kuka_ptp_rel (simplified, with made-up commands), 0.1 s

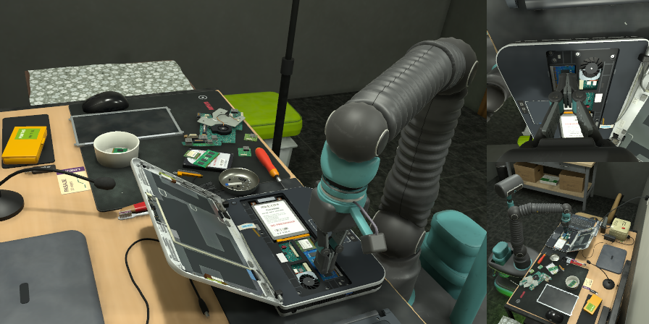R joints -30 -2 96 -1 86 -59, 419 201 41, 0 -2 -100, 100 -3 0, 0. Torso joints 136. Camera 805 661 575, -38 -76 -53, -91 40 8

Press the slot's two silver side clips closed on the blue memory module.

PTP_REL {A1 -0.14, A2 0.13, A3 -0.15, A4 0.00, A5 0.02, A6 0.14}
GRIP(0.1)
